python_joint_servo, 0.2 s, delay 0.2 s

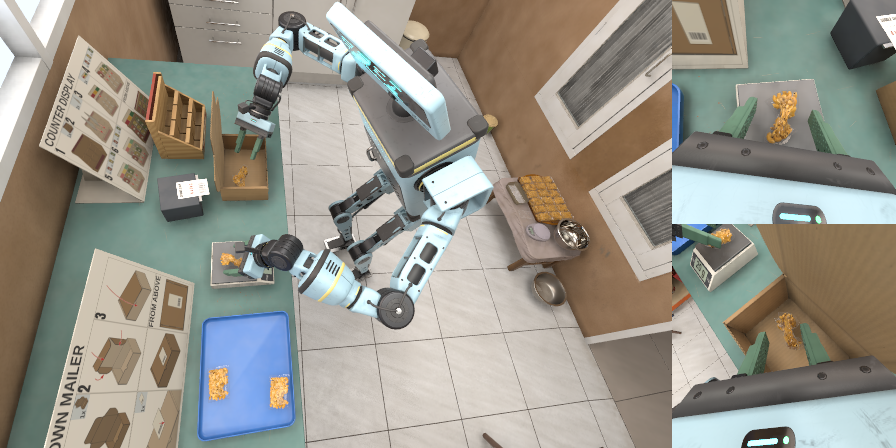R joints 111 66 -86 127 -111 47 23, 514 -188 116, 51 49 -71, 70 -72 1, 45. L joints 91 40 -63 98 -124 57 19, 649 139 68, 58 -41 -71, -57 -82 0, 72. Torso joints 380. Base. Camera 674 515 987, -34 -37 -87, -90 40 18
right.servo_j([1.937, 1.145, -1.502, 2.209, -1.938, 0.824, 0.401])
right.gripper.move(0.045)
left.servo_j([1.584, 0.692, -1.108, 1.706, -2.164, 0.992, 0.336])
left.gripper.move(0.072)
torso.move(0.380)
base.move(0.000, 0.000, 0.000)

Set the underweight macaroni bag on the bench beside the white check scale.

left.servo_j([1.572, 0.691, -1.111, 1.701, -2.173, 0.978, 0.334])
left.gripper.move(0.016)
